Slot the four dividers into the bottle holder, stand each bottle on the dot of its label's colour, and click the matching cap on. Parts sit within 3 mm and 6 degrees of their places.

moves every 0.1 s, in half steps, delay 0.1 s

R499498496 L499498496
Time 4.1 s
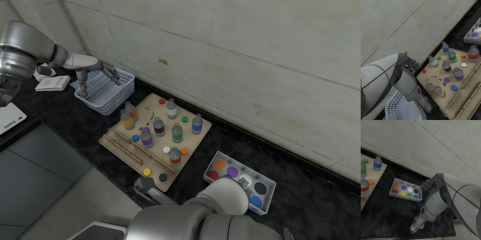C553 R516599264500600500582500558104t509490633i525612635m507613635r489613631e514577169 L424598362500600500418500442103t509510633i525388635m506387635r489387631e327594358

Li499500500m500502500
Li497500500m499521498r500511501
L499498498i494500500m499547484r499545493
Li493500500m500557458r499563468
Lm501539455r500551443
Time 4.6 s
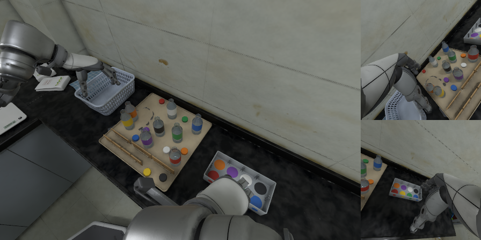C553 R516599264500600500582500558104t509490633i525612635m507613635r489613631e514577169 L424598362500600500418500442087t509510633i520388635m505426625r488421628e327594358

Lm501515469r500522451
Lr501503475
Lm500501493
hold
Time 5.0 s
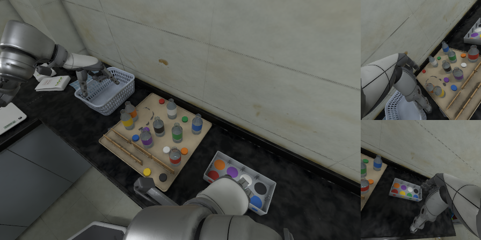C553 R516599264500600500582500558104t509490633i525612635m507613635r489613631e514577169 L424598362500600500418500442073t509510633i517389635m506453584r488457572e327594358

R499496498 L499494496r501500499
R499486498e501488502 L499484496e504488500
R499470498e501474502 L499470498e504474500
R499458496e501462502 L499458496e504462500
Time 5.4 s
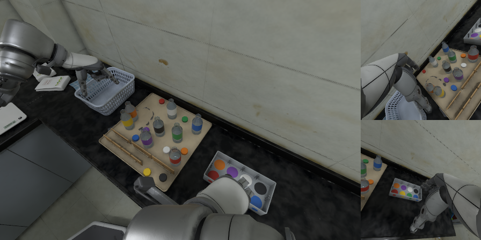C553 R516597264500600500582500558104t509490633i525612635m507613635r489613631e514573169 L424595362500600500418500442072t509510633i517389635m506453581r489457571e327590358

R499450496e499456503 L499450496e506456500
R499444496e500452504 L499442498e507452502
R499446498e500454504 L499446498e507454502
R499452498e500458504 L499452496e506458500
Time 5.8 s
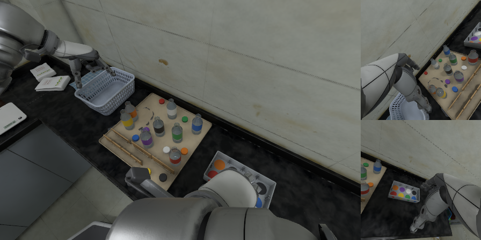C553 R516586264500600500582500558104t509490633i525612635m507613635r489613631e513563169 L424585362500600500418500442072t509510633i517389635m506453581r490457571e328580358

R499458496e501462502 L499456496e504462500
R499456496e501460502 L499454498e504460500
R499454498e501456502 L499452498e504456500
R499454498e501456502 L499454496e504458500
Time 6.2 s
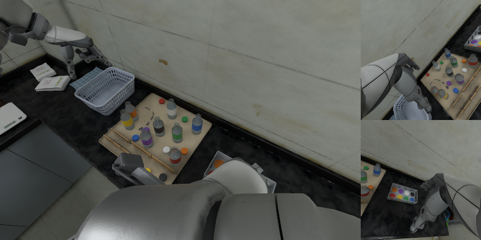C553 R516576264500600500582500558104t509490633i525612635m507613635r489613631e513554169 L424575362500600500418500442072t509510633i517389635m506453581r490457571e328571358

R499452496e501456502 L499452496e504458500
R499454496e501458502 L499454496e504458500
R499460496e501460502 L499458496e503460501
R499470498e501468502 L499468498e502468499
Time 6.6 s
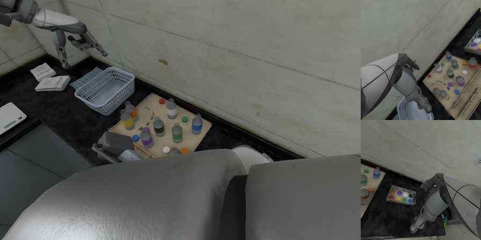C553 R516566264500600500582500558104t509490633i525612635m507613635r489613631e513544169 L424565362500600500418500442072t509510633i517389635m506453581r490457571e328561358

R501482497e500482500 L499482498e504482499
hold
hold
hold
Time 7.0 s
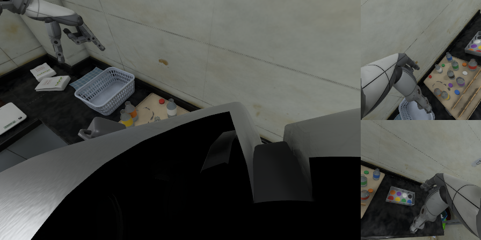C553 R516564264500600500582500558104t509490633i525612635m507613635r489613631e514541169 L424563362500600500418500442072t509510633i517389635m506453581r490457571e327559358

hold
hold
B501497500
R499498496 B504489500
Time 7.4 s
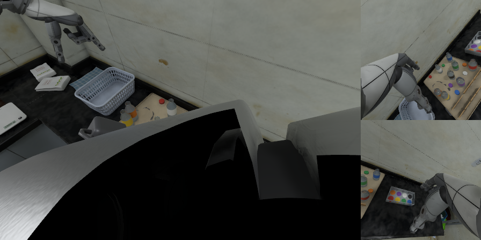C553 R516563264500600500582500558104t509490633i525612635m507613635r489613631e514541168 L424563362500600500418500442072t509510633i517389635m506453581r490457571e328559358

B508477500
B513465500
B516455500
B519448500
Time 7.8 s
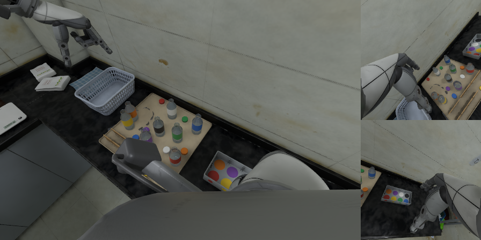C553 R528564256500600500582500558104t509490633i525612635m507613635r489613631e526542159 L436563353500600500418500442072t509510633i517389635m506453581r490457571e341559349

B521443500
B522440501
B521441501
B520444500
